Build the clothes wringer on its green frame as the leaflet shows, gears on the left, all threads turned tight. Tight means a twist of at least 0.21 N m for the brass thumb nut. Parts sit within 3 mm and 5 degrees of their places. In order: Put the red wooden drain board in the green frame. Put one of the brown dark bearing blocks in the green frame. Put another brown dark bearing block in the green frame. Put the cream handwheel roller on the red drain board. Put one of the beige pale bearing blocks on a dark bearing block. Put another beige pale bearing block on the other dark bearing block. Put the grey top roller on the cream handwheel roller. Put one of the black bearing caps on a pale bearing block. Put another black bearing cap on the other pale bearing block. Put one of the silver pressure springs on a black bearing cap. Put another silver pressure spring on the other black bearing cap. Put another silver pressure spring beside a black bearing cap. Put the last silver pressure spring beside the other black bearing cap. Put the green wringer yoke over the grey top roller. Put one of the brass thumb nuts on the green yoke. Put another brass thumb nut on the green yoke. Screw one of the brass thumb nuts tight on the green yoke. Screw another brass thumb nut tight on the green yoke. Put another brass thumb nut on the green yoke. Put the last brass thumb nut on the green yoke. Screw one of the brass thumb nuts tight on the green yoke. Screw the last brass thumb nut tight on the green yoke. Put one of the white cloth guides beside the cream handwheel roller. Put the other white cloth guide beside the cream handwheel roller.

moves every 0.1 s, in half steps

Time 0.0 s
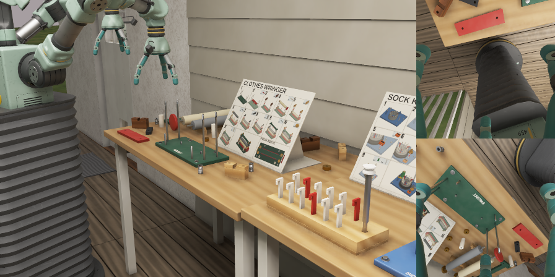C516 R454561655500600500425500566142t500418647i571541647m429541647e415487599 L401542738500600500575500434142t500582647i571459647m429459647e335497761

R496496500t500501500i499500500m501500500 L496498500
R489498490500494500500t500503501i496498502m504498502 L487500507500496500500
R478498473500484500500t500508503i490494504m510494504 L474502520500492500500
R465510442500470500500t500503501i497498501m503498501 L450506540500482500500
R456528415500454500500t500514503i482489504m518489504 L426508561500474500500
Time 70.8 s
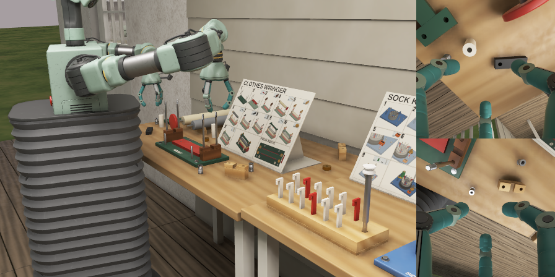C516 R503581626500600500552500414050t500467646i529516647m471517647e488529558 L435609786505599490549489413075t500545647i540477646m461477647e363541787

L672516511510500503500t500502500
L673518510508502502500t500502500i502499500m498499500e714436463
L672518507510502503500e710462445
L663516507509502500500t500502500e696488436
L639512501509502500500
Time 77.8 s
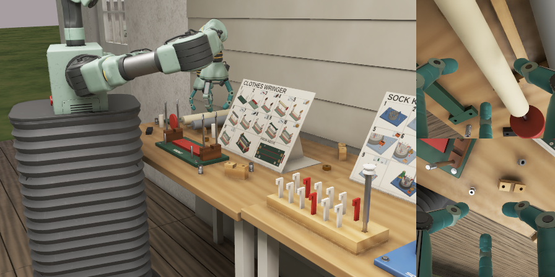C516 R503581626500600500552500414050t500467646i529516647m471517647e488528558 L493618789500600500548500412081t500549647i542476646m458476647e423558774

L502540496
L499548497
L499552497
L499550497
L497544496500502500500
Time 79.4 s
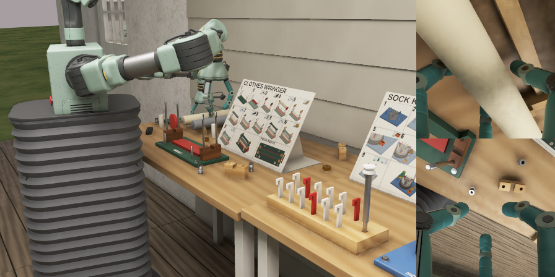C516 R503581626500600500552500414050t500467646i529516647m471517647e488528558 L493634789500600500547500412070t500543647i538478646m463479647e425567772

Lt500495500i496503500m505502500
Lt500495500i496503500m505502500
Lt500495500i496502500m505502500
Lt500495500i496502500m504503500
Lt500495500i496502500m504503500
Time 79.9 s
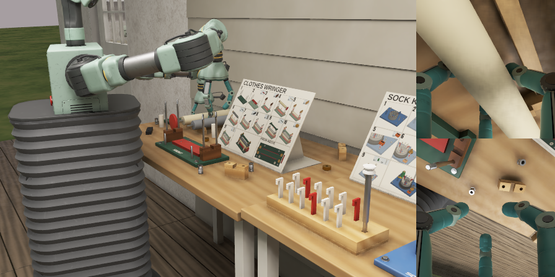C516 R503581626500600500552500414050t500467646i529516647m471517647e488528558 L493634789500600500547500412056t500535647i532482646m469482647e425567772

Lt500495500i496502500m504503500
Lt500495500i496502500m505502500
Lt500501500i496502500m505502500
Li496502500m505502500
Li496502500m504503500
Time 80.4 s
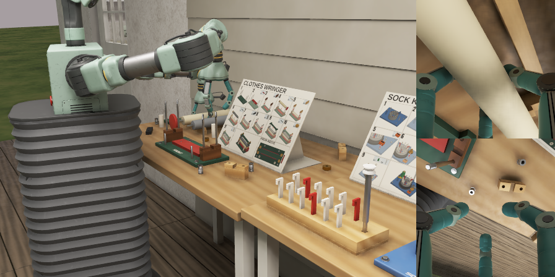C516 R503581626500600500552500414050t500467646i529516647m471517647e488528558 L493634789500600500547500412045t500533647i526485646m476486647e425567772

Li496502500m504503500
Li496502500m504503500
Li496502500m505503500
Li496502500m505503500
Li496503500m505503500
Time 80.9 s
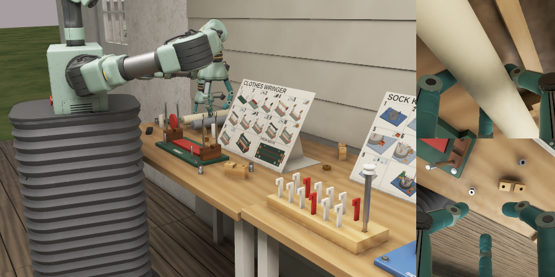C516 R503581626500600500552500414050t500467646i529516647m471517647e488528558 L493634789500600500547500412036t500533647i521488646m482490647e425567772

Li496503500m505503500
Li496503500m505503500
Li496502500m505503500
Li496502500m505503499
Li496502500m506503499
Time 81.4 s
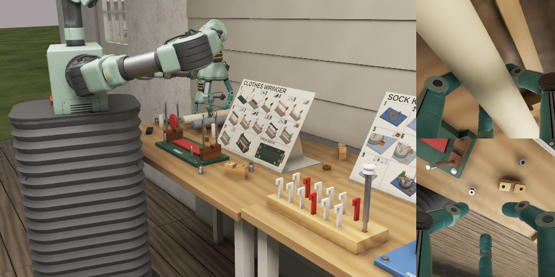C516 R503581626500600500552500414050t500467646i529516647m471517647e488528558 L493634789500600500547500412027t500534647i515491647m488493647e425567772

Li496502500m506504499
Li496503500
Li496503500m505504499
Li495503500m505504499
Li495503500
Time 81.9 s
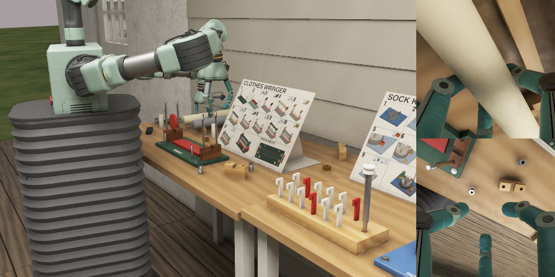C516 R503581626500600500552500414050t500467646i529516647m471517647e488528558 L493634789500600500547500412021t500534647i510494647m493494648e425567772

Li494504499m504504499
Li497502498m503503498
Lt500485495i483511488m518512487
Lt500472488i470518473m531520471
Lt500465482i463522461m538524458
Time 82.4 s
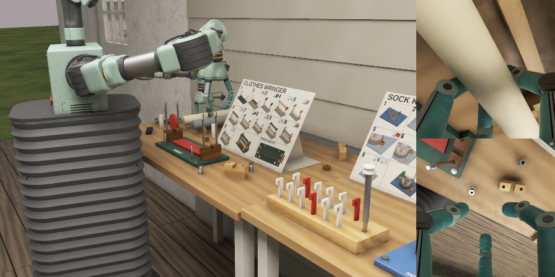C516 R503581626500600500552500414050t500467646i529516647m471517647e488528558 L493634789499600500547500412012t500530645i506497645m496497645e425567772

Lm536522461
Lt500468484i465520464
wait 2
R501488485 L499476497
R504476471 L498456495
R509460448 L498424490501494498500
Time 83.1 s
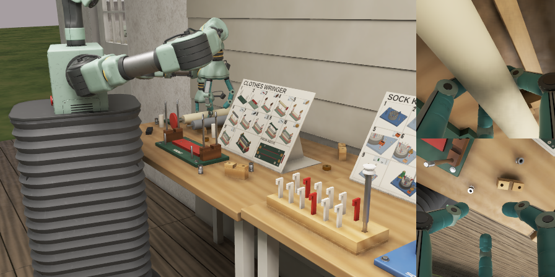C516 R504579624500600500552500414050t500467646i529516647m471517647e487528556 L494632789500600500547500412011t500530645i505497644m496497645e425566772

R510450436 L498400481501488498500
R509452437 L502376465500478500500
R508460450 L503366450498472499500
R505476469 L505364437498466499500
R502488483 L504368430500462500500
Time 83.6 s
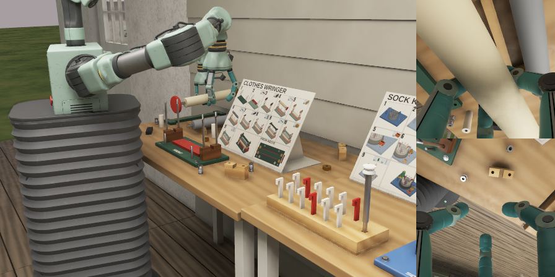C516 R506571614500600500552500414050t500467646i529516647m471517647e482523549 L494608781500600500562500422011t500530645i505497644m496497645e423555775

L502374420500458500500
L501380411500456500500e521454486
L496392399498454499500e526456484
L494404389498454499500e528460481
L489422376497452501500e530462477
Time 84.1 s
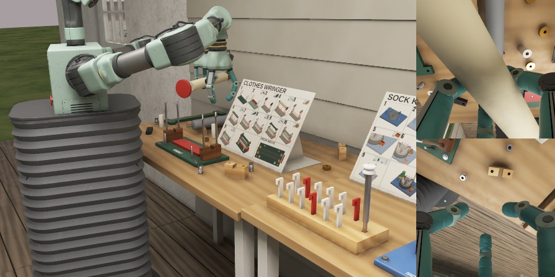C516 R506571614500600500552500414050t500467646i529516647m471517647e481523548 L494587764500600501582500443011t500530645i505497644m496497645e426544773

L484438368500452500500e527466478
L480454364499452502500e534478473
L476456362500452500500e532478473
L473460363498452499500e539486468
L471462364498450499500e541478463
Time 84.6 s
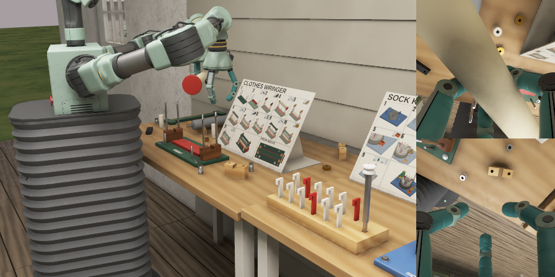C516 R506571614500600500552500414050t500467646i529516647m471517647e481523548 L490577733500600501597500477011t500530645i505497644m496497645e432539769

L469466363498448499500e546486458
L467476362498446499500e551494452
L467492362498444499500e557506446
L467508362498442499500e560516441
L467526366498442499500e559524438
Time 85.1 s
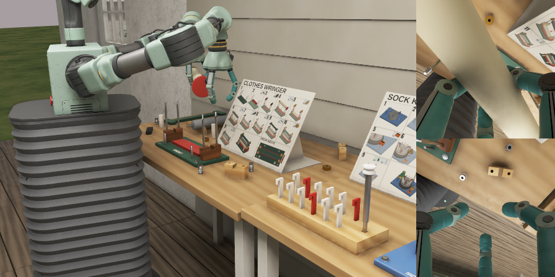C516 R506571613500600500552500414050t500467646i529516647m471517647e481523548 L484576704500600501599500516011t500530645i505497644m496497645e442538759

L469538372498442499500e559540433
L472546387498448499500e553546435
L476548402498454499500e545548442
L482540426498464499500e534534452
L484528447498474499500
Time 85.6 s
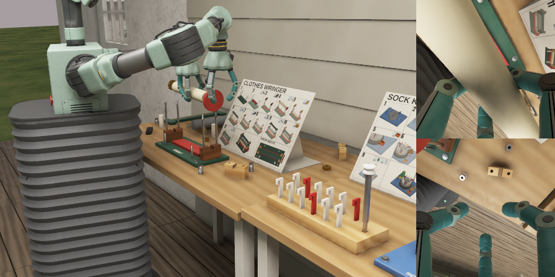C516 R506571613500600500552500414050t500467646i529516647m471517647e481523548 L479586683500600500588500548011t500530645i505497644m496497645e453546746

L490516470498484499500
hold
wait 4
L495494502
R496496503
hold
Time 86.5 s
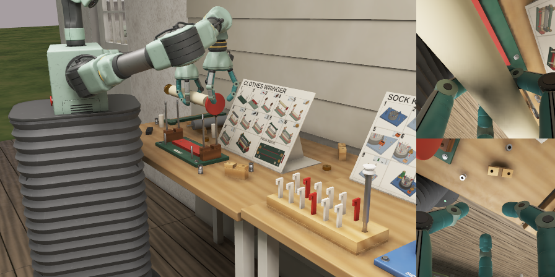C516 R506571613500600500552500414050t500467646i529516647m471517647e481523548 L478588680500600500585500552011t500530645i505497644m496497645e454549743

L496492503
hold
hold
L495510504
L493528505499500497500
L493558505
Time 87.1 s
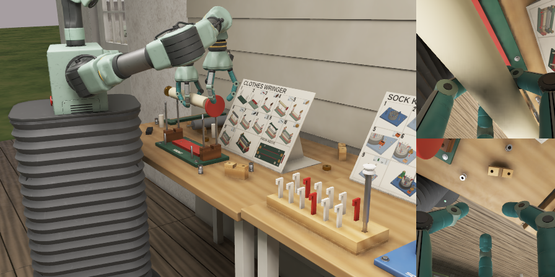C516 R506571613500600500552500414050t500467646i529516647m471517647e481523549 L478591681500600499585500552011t500530645i505497644m496497645e454550744

L494576504
L496592503
L497596501
L497596501
L496590500
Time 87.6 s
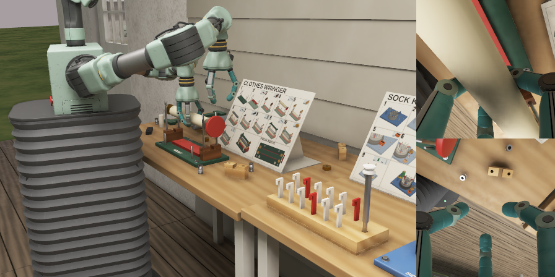C516 R506571614500600500552500414050t500467646i529516647m471517647e481523549 L478611681500600499585500552011t500530645i505497644m496497645e452564745

L496574500
L497554501
L497528501
hold
hold
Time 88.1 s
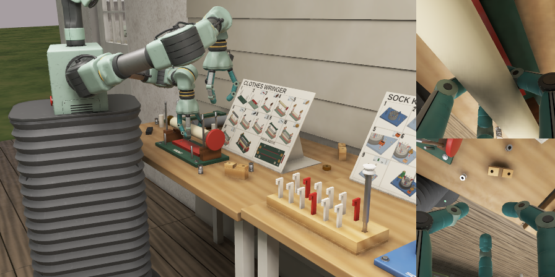C516 R506571613500600500552500414050t500467646i529516647m471517647e481523549 L478622681501600499585500552011t500530645i505497644m496497645e450572745

L497494501
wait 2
L497496501
L497500501
L497504501
L498504499
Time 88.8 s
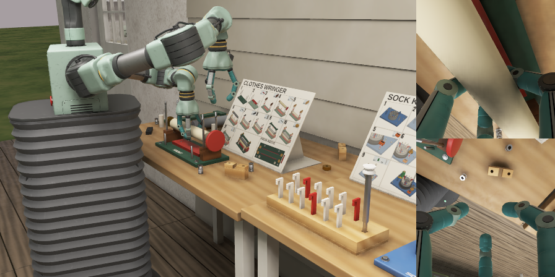C516 R506571613500600500552500414050t500467646i529516647m471517647e481523549 L478623681501600499585500552011t500530645i505497644m496497645e449573745

L498502499e501496503
L498502499e501496503
L497504501e499500502
L497506501e497506501
L496506503e497506501
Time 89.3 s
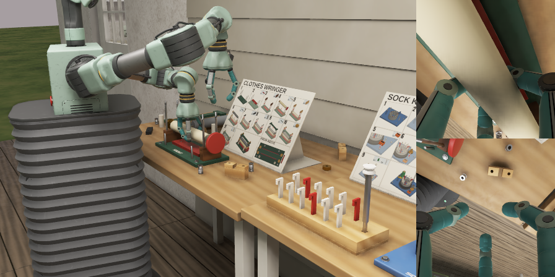C516 R506571613500600500552500414050t500467646i529516647m471517647e481523549 L478625681501600499585500552011t500530645i505497644m496497645e449573745

Le499500502
hold
hold
hold
L498500499
L498510499498502499500
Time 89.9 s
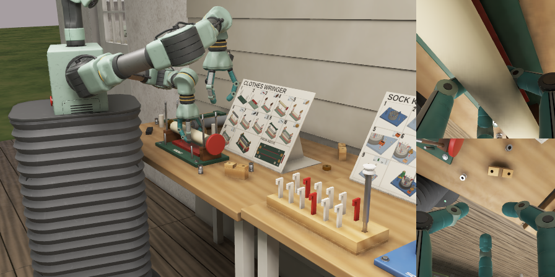C516 R506571613500600500552500414050t500467646i529516647m471517647e481523549 L478626681501600499585500552011t500530645i505497644m496497645e449574745

L498518499
L497522501t500469485i466519466m535521463
L497514501t500479491i479512481m522514479
Lt500500499i509495499m491496498
Lt500515502i532481503m467482502
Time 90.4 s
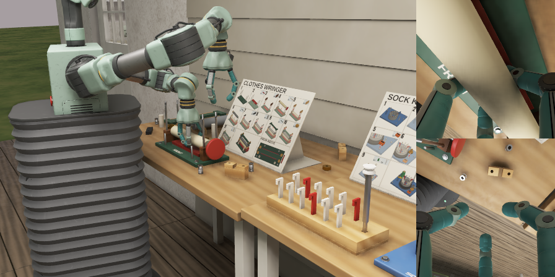C516 R506571614500600500552500414050t500467646i529516647m471517647e481523549 L478631681501600498586500552014t500530645i506496644m495495644e448577745

Lt500518502i537479503m461480502
Lt500518502i535481501m462480500
Lt500507500i522488498m484491499
Lt500501500i508496499m497498500
R496498503 Lt500498500i498502500m504502501
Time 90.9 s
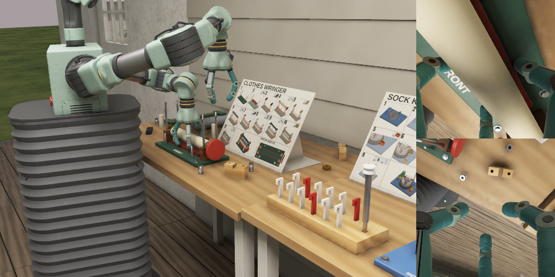C516 R506571613500600500552500414050t500467646i529516647m471517647e481523549 L478630680501600498586500552087t500549647i547473646m456475646e448577745

Lt500498500i494504501
Li495503501
hold
hold
hold
L497480501
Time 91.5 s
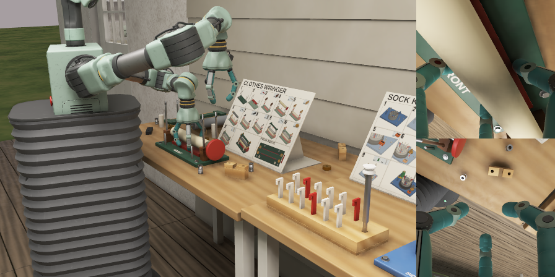C516 R506571614500600500552500414050t500467646i529516647m471517647e482523549 L478630681501600498586500552078t500547647i541476647m459477647e448577745

L497460501
L497430501
L496410503
L494392517
L492382534
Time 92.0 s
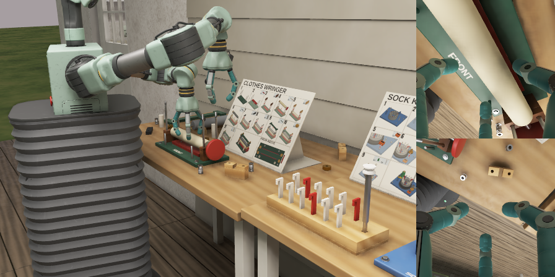C516 R506571614500600500552500414050t500467646i529516647m471517647e482523549 L478617681501600498586500552078t500547647i541477647m459476647e450568746

L484376557502500501500
L475376575
L464380587
L458384595
L454390598e432430571
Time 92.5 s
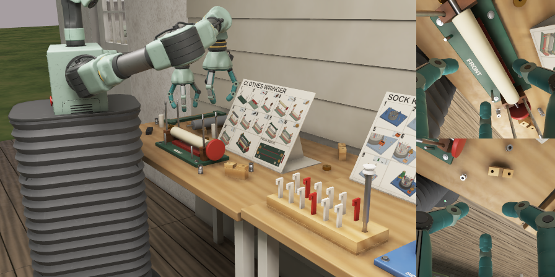C516 R506571614500600500552500414050t500467646i529516647m471517647e482523549 L474594694501600499586499552078t500547647i541477647m459476647e443549758

L452394599
L454406595501500503500
L458418586
L469438569
L476454551
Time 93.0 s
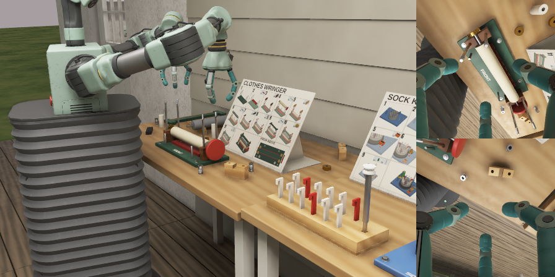C516 R506571614500600500552500414050t500467646i529516647m471517647e482523549 L465574714501600499586500552078t500547647i541477647m459476647e428536771

L487474529502500501500
hold
hold
hold
hold
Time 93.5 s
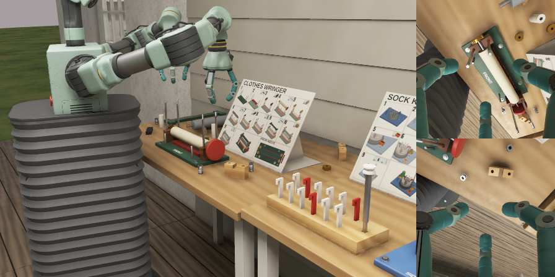C516 R506571614500600500552500414050t500467646i529516647m471517647e482523549 L463570719500600500586500552078t500547647i541477647m459476647e424534773

hold
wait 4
B500500501
B499498506
L498498499 B498496513
B496493521
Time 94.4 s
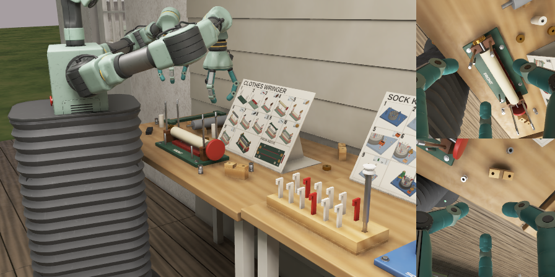C516 R506571616500600500554500416050t500467646i529516647m471517647e483523549 L461570720500600500584500554078t500547647i541477647m459476647e422534773

B495490528
B494488536
B494486543
B493484549
B492481555
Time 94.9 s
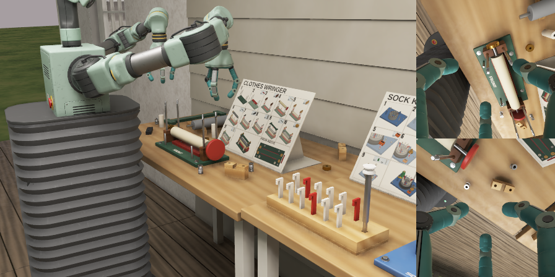C516 R508571626500600500565500424050t500467646i529516647m471517647e493523557 L449570723500600500576500565078t500547647i541477647m459476647e404534770

B491479561
B490477567
B489476572
B489474577
B488473581
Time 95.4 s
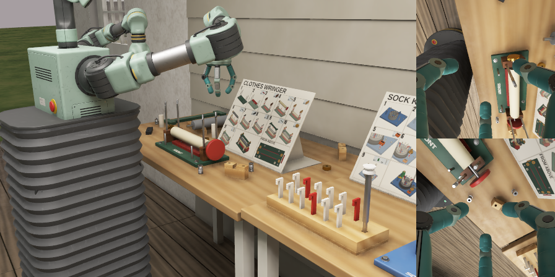C516 R507571644500600500581500442050t500467646i529516647m471517647e509523573 L427570724500600500558500581078t500547647i541477647m459476647e373534760

B488472584
B488471586
B488469589
B487469591
B487469592
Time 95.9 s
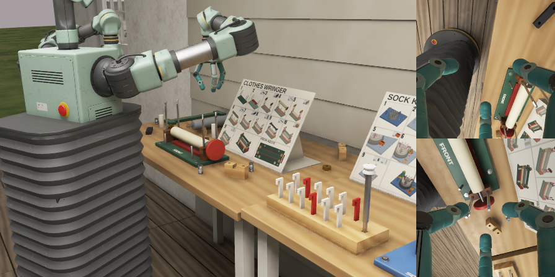C516 R500571666500600500595500469050t500467646i529516647m471517647e523523598 L399570718500600500531500595078t500547647i541477647m459476647e338534736

B487469593
B487468593
B487469592
B487469590
B488470588
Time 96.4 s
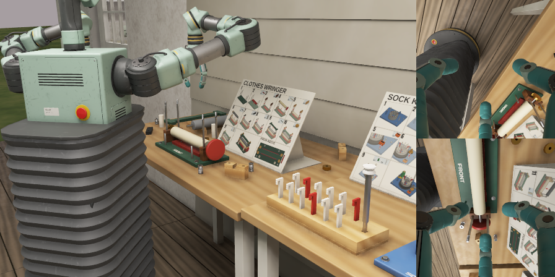C516 R486571686500600500600500500050t500467646i529516647m471517647e529523629 L374570703500600500500500600078t500547647i541477647m459476647e310534701

B488471586
B488472583
B488473579
B489474575
B490476570
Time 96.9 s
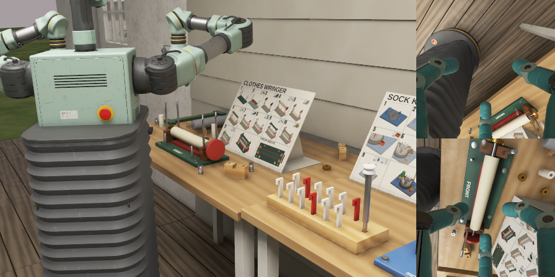C516 R471571697500600500597500525050t500467646i529516647m471517647e527523656 L358570686500600500475500597078t500547647i541477647m459476647e296534664

B491478565
B491481559
B492483553
B493484547
B494486540
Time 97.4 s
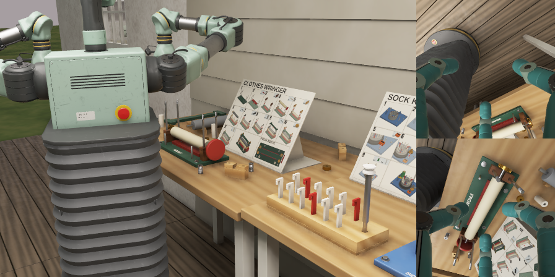C516 R456571704500600500589500545050t500467646i529516647m471517647e520523674 L349570669500600500455500589078t500547647i541477647m459476647e292534636

B495489533
B496492525
L499498497 B497494518
B498496511
hold
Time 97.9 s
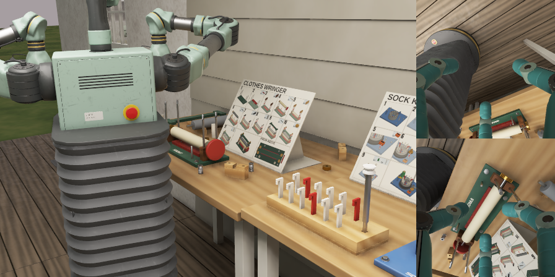C516 R451571706500600500586500552050t500467646i529516647m471517647e516523681 L346570663500600500448500586078t500547647i541477647m459476647e292534625

hold
hold
hold
hold
R516506486502512501500
R535518471503528499500
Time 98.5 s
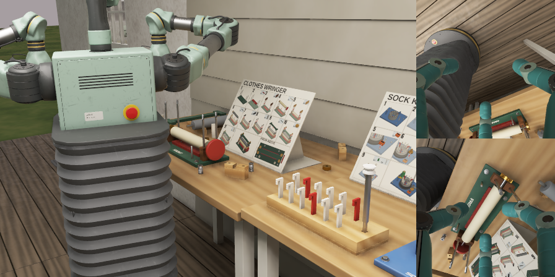C516 R452571706500600500586500551050t500467646i529516647m471517647e517523681 L346570663500600500448500586078t500547647i541477647m459476647e292534624

R564534450504552500500
R588546433505570498500
R611552420508588502500
R628554413508596502500t500499500i501501500
R640548414510604503500
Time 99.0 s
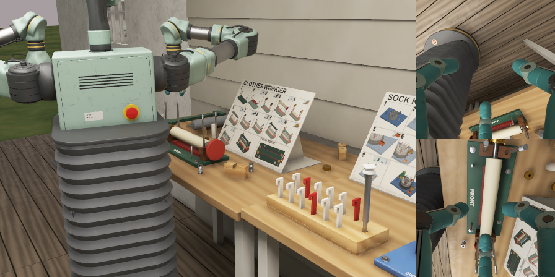C516 R470580693500600505600499503051t500467646i529516647m471517647e536533669 L347570663500600500448500586078t500547647i541477647m459476647e292534624

R647540418509604505500
R654524428511606505500
R658510437510604507500
R660488451510604507500
R660468463509602509500
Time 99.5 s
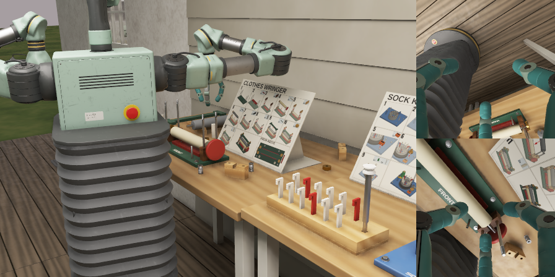C516 R499586680501599511580506440052t500466646i530517647m471517647e558547636 L347570663500600500448500586078t500547647i541477647m459476647e292534624

R659446475509598509500
R656430485511594510500
R649414495511588510500e513480417 Le500500500
R643406501510586512500m499501500e508450432 Le500500500
R644402504510588512500e502430443
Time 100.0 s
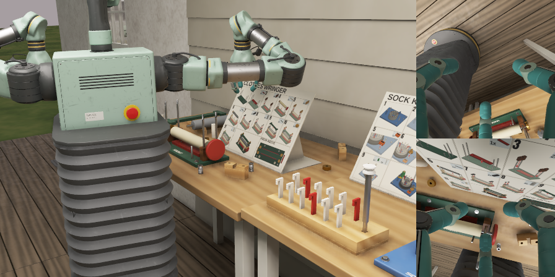C516 R534572676503598517516517403052t500466646i530517647m471517647e563549612 L347570663500600500448500586078t500547647i541477647m459476647e292534624

R646406505512590513500e498424452
R652422501512596515500e495428453
R657446495513600518500e494444454
R660484485515602519500e496476455
R659522475515600519500t500499500i501500500e499514462
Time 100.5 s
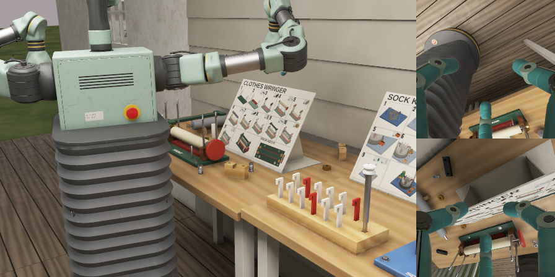C516 R566558675504597523448521418053t500466646i530517647m470518647e563536601 L347570663500600500448500586078t500547647i541477647m459476647e292534624

R650562466515594519500e503548463
R637588460514586521500e504570471
R623608457512578520500
R610622455511570517500
R599628456510564516500
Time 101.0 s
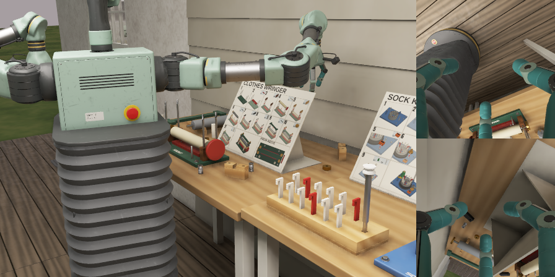C516 R595576668506596529407516466054t500465647i530517647m470518647e563549594 L347570663500600500448500586078t500547647i541477647m459476647e292534624

R592634453510560516500e494586486
R584638453508556515500
R581640452509552513500
R570632455507546513500
R562618458508540511500m499500500e488566510
